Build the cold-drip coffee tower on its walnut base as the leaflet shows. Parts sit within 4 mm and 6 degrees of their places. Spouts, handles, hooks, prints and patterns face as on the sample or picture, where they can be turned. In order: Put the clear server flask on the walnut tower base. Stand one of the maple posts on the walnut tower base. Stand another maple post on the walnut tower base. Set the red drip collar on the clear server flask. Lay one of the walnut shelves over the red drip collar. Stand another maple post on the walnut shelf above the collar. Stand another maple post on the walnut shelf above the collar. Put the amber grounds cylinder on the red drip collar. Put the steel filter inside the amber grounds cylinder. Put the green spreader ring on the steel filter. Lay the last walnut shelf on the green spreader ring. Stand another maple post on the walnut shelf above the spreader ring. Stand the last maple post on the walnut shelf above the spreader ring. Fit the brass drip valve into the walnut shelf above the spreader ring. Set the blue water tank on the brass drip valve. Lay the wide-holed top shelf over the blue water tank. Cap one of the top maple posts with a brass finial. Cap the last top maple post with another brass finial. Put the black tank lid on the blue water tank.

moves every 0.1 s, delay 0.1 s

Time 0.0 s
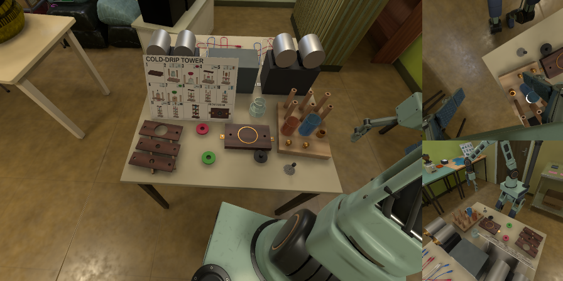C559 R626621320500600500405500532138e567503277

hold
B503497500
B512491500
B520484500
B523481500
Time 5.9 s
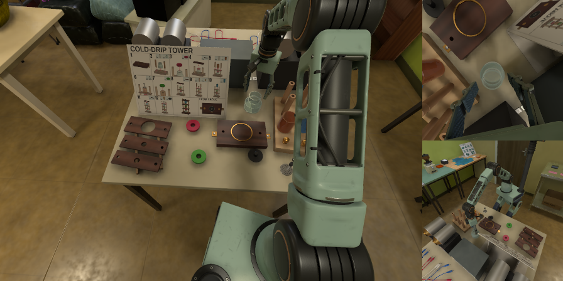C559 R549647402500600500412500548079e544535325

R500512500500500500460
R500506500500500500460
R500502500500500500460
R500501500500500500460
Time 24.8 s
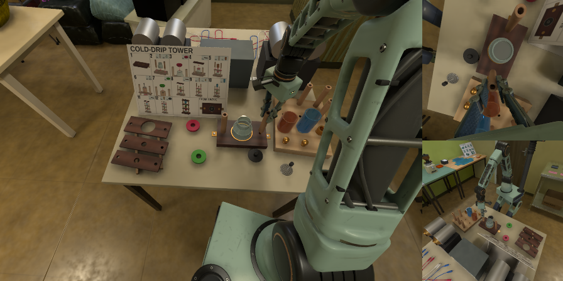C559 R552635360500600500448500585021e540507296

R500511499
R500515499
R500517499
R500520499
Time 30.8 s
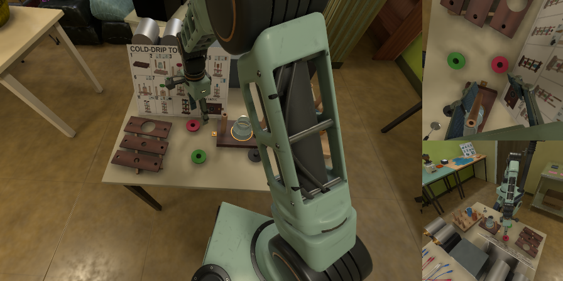C559 R486644369501600499448501585079e512518304

R482537509
R489529505
R496518503501500501500
R500508501
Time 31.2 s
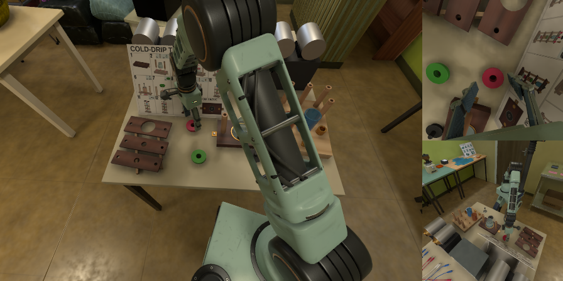C559 R479659372500600499448501585079e505531313

hold
hold
hold
R501502500
R501506500
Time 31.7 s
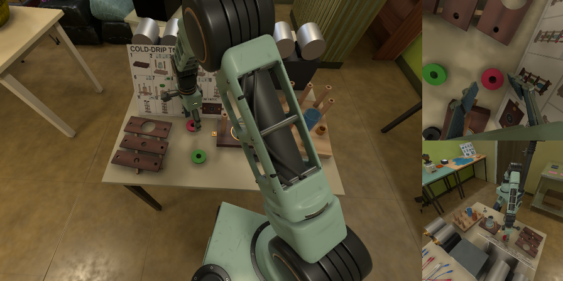C559 R479660372500600500448500585079e505531313

R500511500
R499514500
R500512500
R500509500500500500460
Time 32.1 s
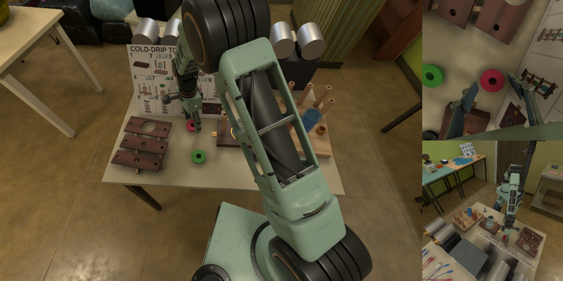C559 R479665372500600500448500585079e504534315

R500504500500500500460
R500502500500500500460
R500501500500500500460
R500501500500500500460
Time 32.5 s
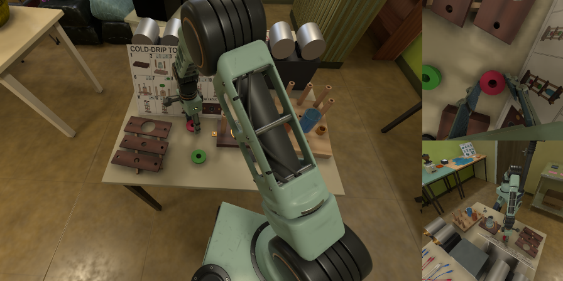C559 R479666372500600500448500585059e503535315

R500501500500500500490
R500501500500500500490
R500501500500500501490
hold
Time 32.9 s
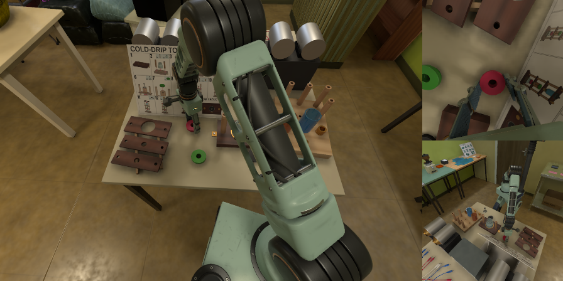C559 R479666372500600499448501585058e504535315

hold
hold
R500494500
R501486500
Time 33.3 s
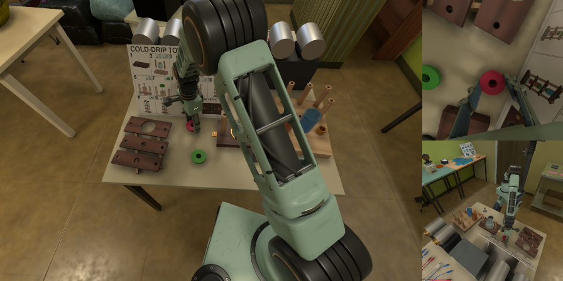C559 R480666372500600499448500585058e504534315

R506472499500501500500
R513462498500503499500
R520454497500505500500
R525454496500507500500
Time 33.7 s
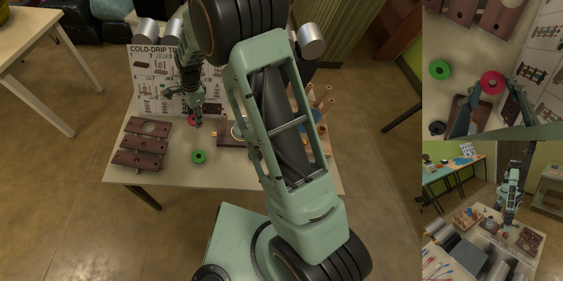C559 R485651371500600500451500587058e509524309

R528452496500508500500
R529454495499508499500
R532458494499508499500
R538464492499508499500
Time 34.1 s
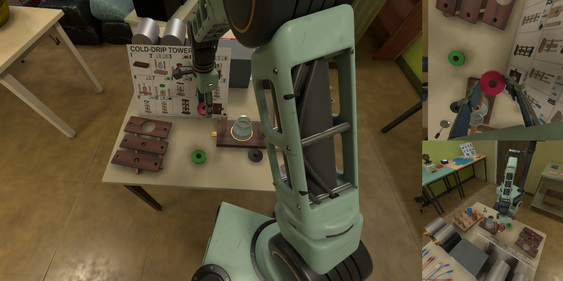C559 R498631369500600500462499593058e517512298

R545477490499507500500
R550490488499507500500
R552503488499508500500
R549513489500508499500
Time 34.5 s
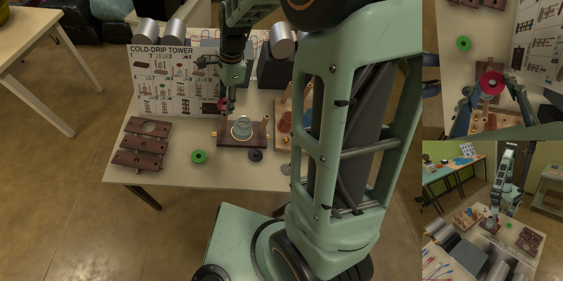C559 R518625364499600500473500596058e526506292

R541523491500506499500
R530529493500504499500
R517526496
R506518499500501500500
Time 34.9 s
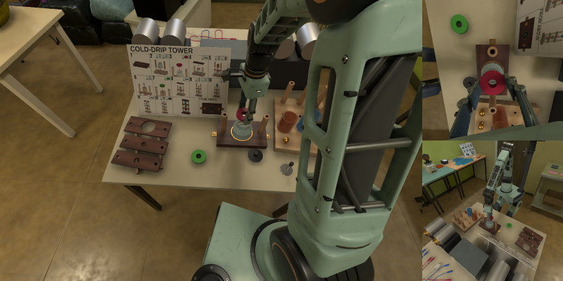C559 R532636361500600500480500598058e530508296

R501509500
hold
hold
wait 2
R499502500
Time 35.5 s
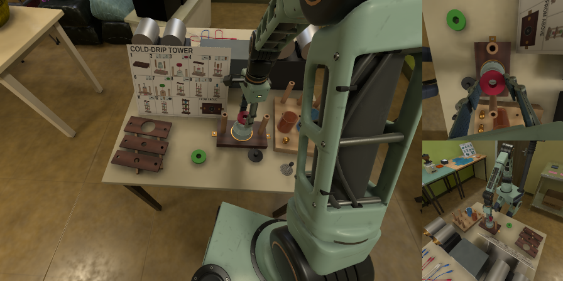C559 R532638361500600500480500598058e530509297

R499505500
R500508500
R500509500
R500508500
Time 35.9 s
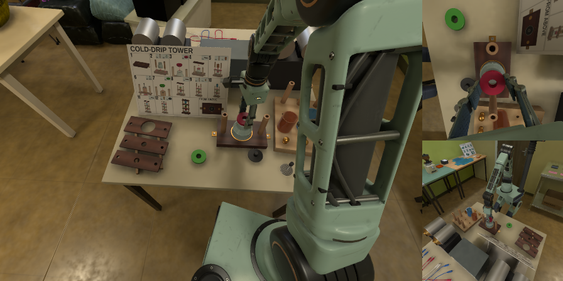C559 R532641361500600500480500598058e529510299

R500505500
hold
R501501500
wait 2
R500500500
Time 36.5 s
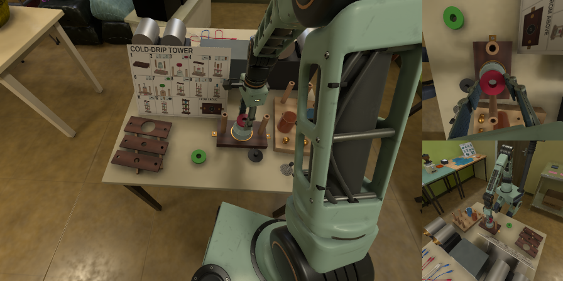C559 R532642361500600500480500598058e529510300

hold
hold
hold
R500500500500500500515
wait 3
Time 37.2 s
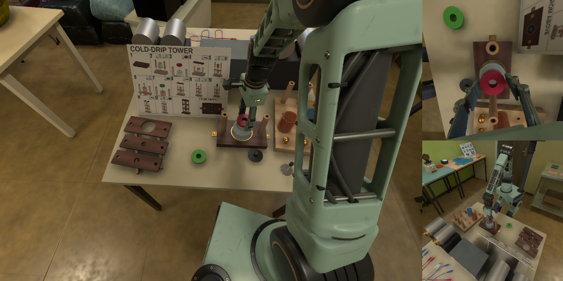C559 R532642361500600500480500598073e529510300

hold
R500495500
R499489500
R494480501
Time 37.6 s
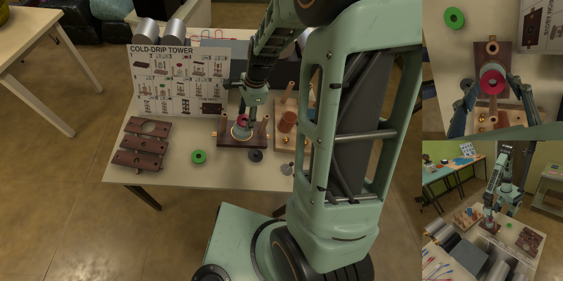C559 R532641361500600500480500598073e529510299

R487473501500501500500
R472474502500503500500
R457481502500504500500
R447488503500505500500
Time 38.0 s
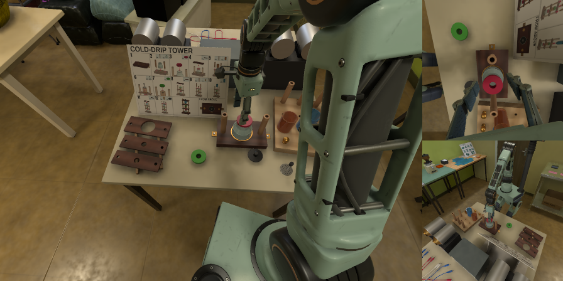C559 R521630362500600500484500599073e526507293

R445493502500506500491
R444499501500507500500
R445503499500507500500
R446508494500506500500
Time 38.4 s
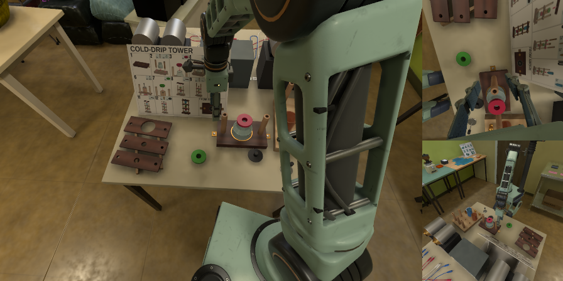C559 R497629362500600500494500600064e516509293

R447512490500506501500
R449516488500506501500
R450519486500507501500
R450519486500507501500
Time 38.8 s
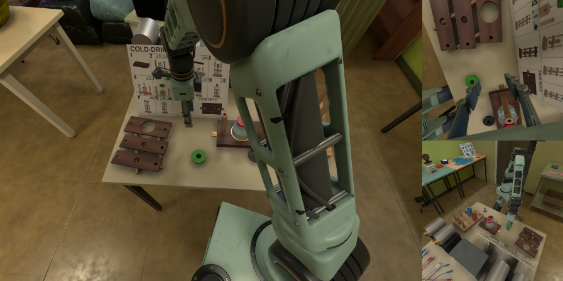C559 R474635357500600500503500600064e505514293

R450517487500506500500
R449517488500506500500
R449517489501506501500
R450517490501506501500
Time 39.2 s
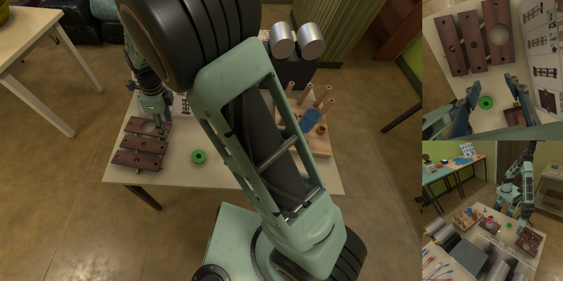C559 R452643352500600500513500599064e492522293

R449518490500506501500
R454522492500505501500
R461524493500504501500
R476522496
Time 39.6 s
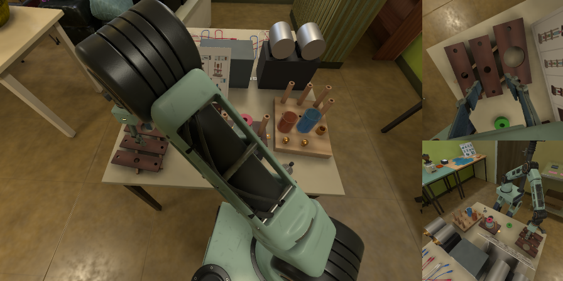C559 R432652348500600499521501598064e480533294

R489518498
R498510500
hold
hold
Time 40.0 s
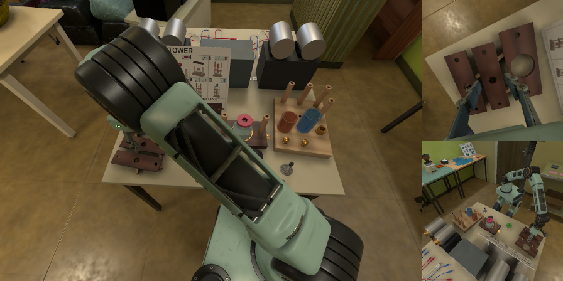C559 R429657348500600500521501598064e478537294

hold
R501504500
R502508500
R502514499
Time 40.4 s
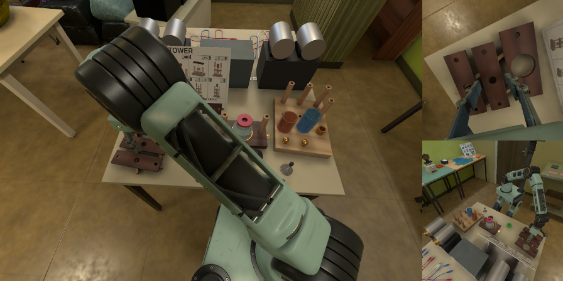C559 R430659348499600500521501598064e477538295

R502517499500499500500
R502515499
R501510500
R500505500
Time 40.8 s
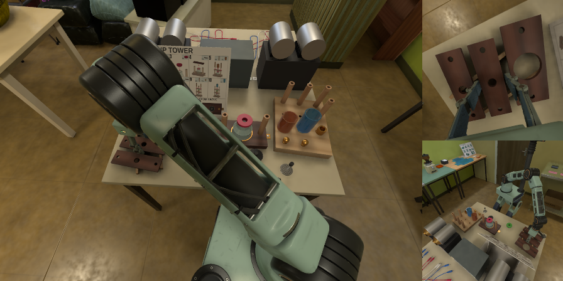C559 R430664348499600500520500598064e476540296

hold
hold
R500502500500500500460
R500503500500500500460
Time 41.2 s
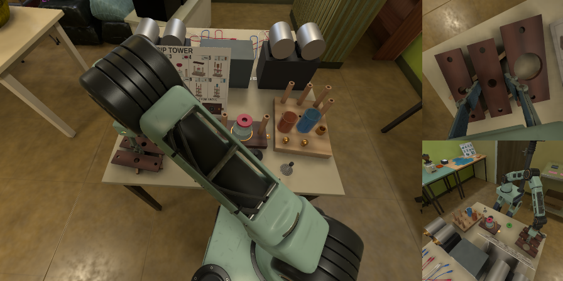C559 R430665348499600500520500598064e476540296

R500503499500500499460
R500501500500500500460
R500501500500500500490
R500501500500500500490
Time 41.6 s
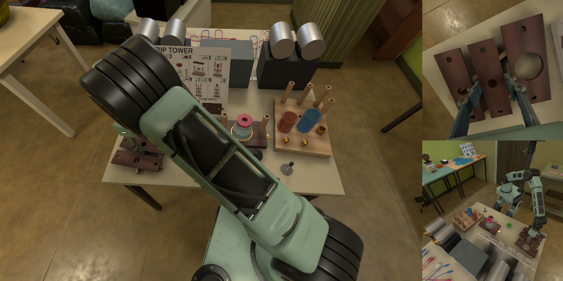C559 R430665348499600500520500598058e476541296

R500501500500500500490
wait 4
R500495500
R502487500
R511476501
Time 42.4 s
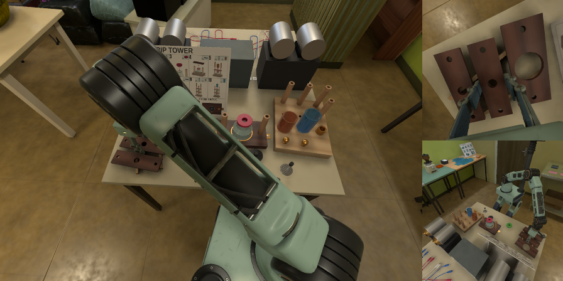C559 R430665347499600500520500598058e476540296

R523469502500499500500
R535468503
R543471503499498499500
R547474503499498499500
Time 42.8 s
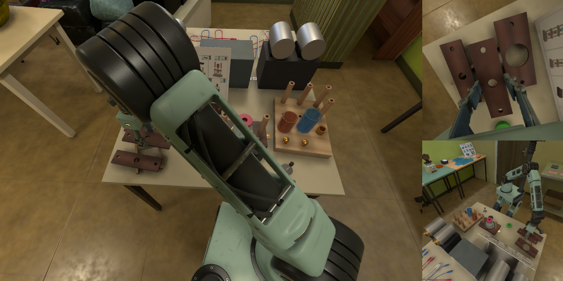C559 R442651348499600500519500598058e487526293

R548475504500498499500
R548475504500498499500
R549475504499498499500
R548476504499498499500
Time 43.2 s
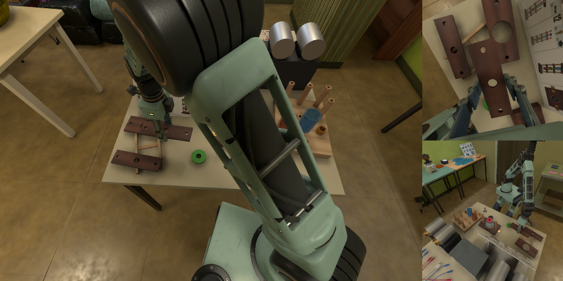C559 R463640350499600500516500599058e500515290

R547476504500498499500
R548476505500498499500
R548478507499498499500
R549482508499498499500
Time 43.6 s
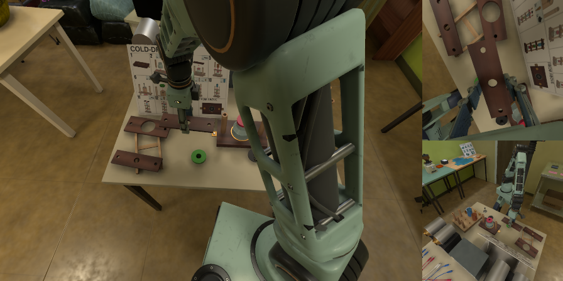C559 R484630352500600500513500599058e512507286

R551486509500498500500
R553490510500498500500
R552493511500498499500
R551496511500498499500
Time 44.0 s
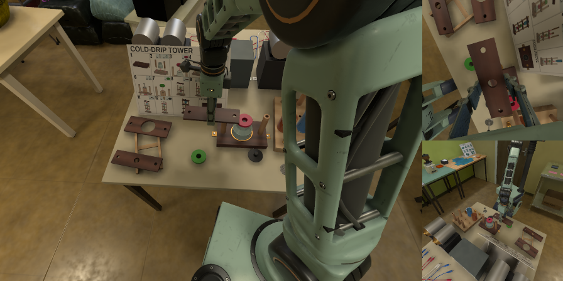C559 R506624356499600500509500600058e522504286

R551499511500498499500
R548506510500498499500
R541511509
R526514506
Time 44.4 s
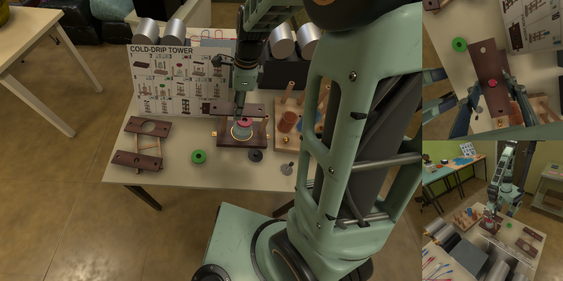C559 R527625360500600500506500600058e527505290

R511513503
R502508500
hold
hold
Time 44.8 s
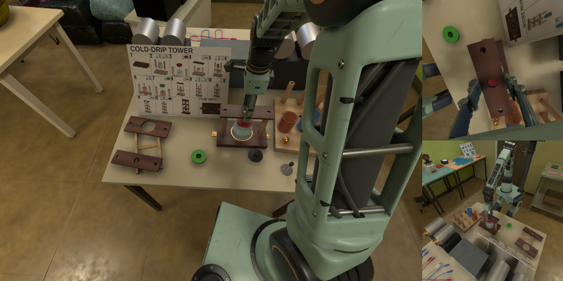C559 R532630361501600500506500600058e528506292

hold
R500502500500499501500
R501505500
R501507500
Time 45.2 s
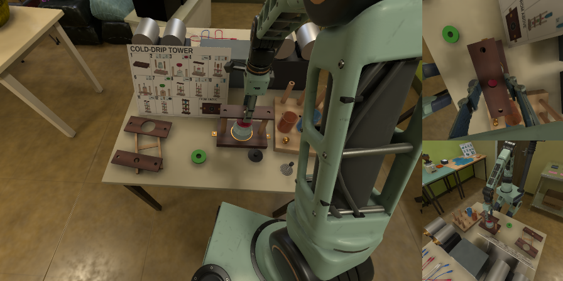C559 R532631361500600500505500600058e528506293

R501508500
R500507500
R500505500
R500503499
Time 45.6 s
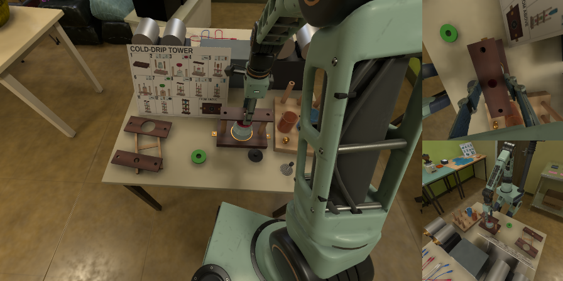C559 R532634361500600500505500600058e528507294

hold
R500501499499500500500
hold
hold
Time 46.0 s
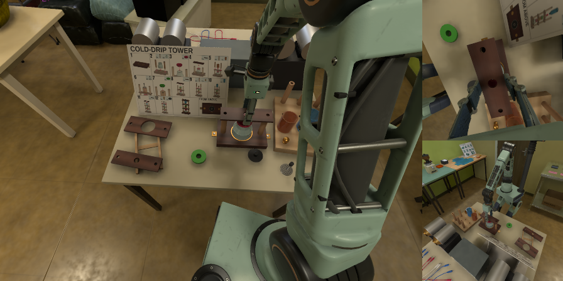C559 R533634361499600500506501600058e528507294

R500500500
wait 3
R500500500500500500511
hold
hold
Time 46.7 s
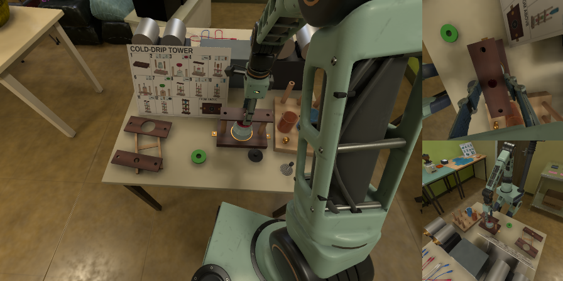C559 R533634361499600499506501600065e528507295

hold
hold
R500496500
R500490500
R503483503
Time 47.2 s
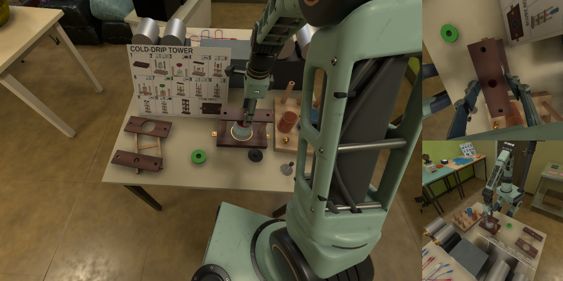C559 R533632361499600499506501600069e528507293

R507477506
R518477514500501500500
R529480523500503500500
R537487530500504500500
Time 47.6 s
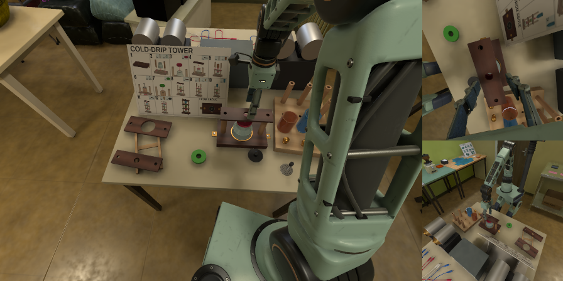C559 R536624364499600500506500600069e530506292

R540491532500504500476
R541493533500504500500
R542495534501504500500
R541497533501505500500
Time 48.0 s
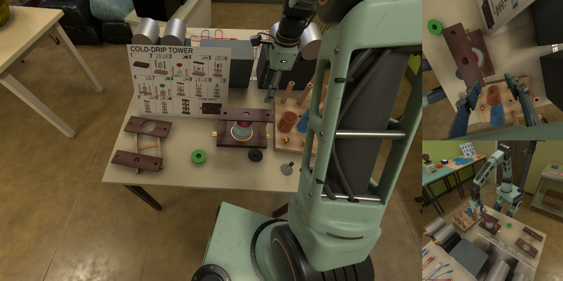C559 R555619380499600499513501599053e537513305

R541498532501505499500
R541500532501504499500
R540503532501504500500
R536511529501504500500
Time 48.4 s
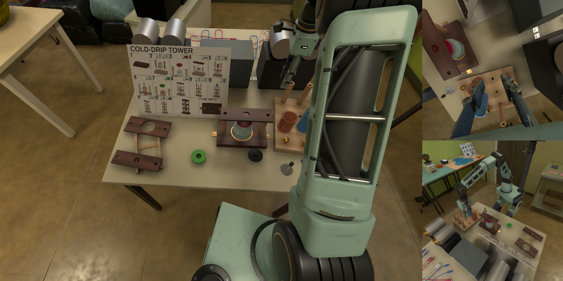C559 R573618393499600500519500598045e545524317

R530519525
R518521515501501499500
R508517506
R501509501
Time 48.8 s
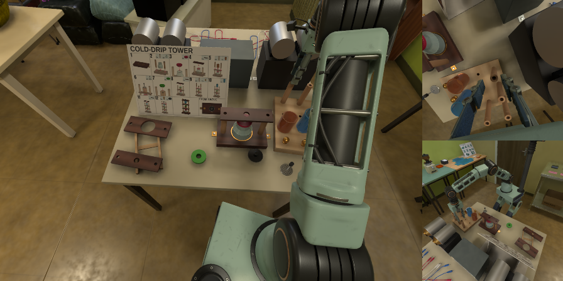C559 R584626402499600500523500597045e551535324

hold
R499500500500500500500
hold
R500500500
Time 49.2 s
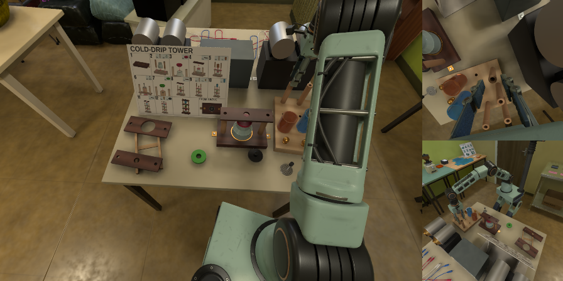C559 R584627402500600500523500597045e551535324

hold
R500504500
R500509500
R499516500
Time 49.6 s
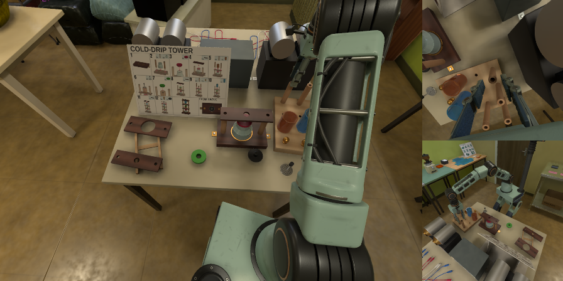C559 R584629402500600500523500597045e551535325

R500521501
R500519500
R500514500500500500460
R500508500500500500460
